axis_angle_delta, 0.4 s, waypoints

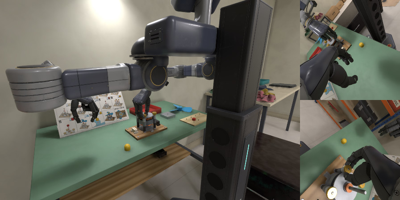R 284 103 115, 8 -10 -99, -21 97 -11, 17, tips 15 28 124, 24 60 125, 7 60 125, -10 40 60, -21 40 54. L 320 385 153, 1 0 -100, 35 94 0, 40, tips 15 -19 124, 24 -74 125, 7 -74 125, -10 -40 66, -22 -39 59. Base. Camera -312 503 388, 78 -58 -26, -60 -80 -2

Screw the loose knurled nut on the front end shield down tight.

right position: 0.1 0.0 0.0; rotation: 0.00 0.01 -1.00 42.1; gripper: 0.2; thumb: 0.2 1.7 -0.5; index: -0.2 -0.8 -0.3; middle: -0.1 -1.0 -0.4; ring: 0.0 0.1 -0.2; little: 0.0 0.1 -0.2
left position: 0.0 0.0 0.0; thumb: 0.0 0.0 0.0; index: 0.0 0.0 0.0; middle: 0.0 0.0 0.0; ring: 0.0 0.0 0.0; little: 0.0 0.0 0.0
base: 0.0 0.0 0.0
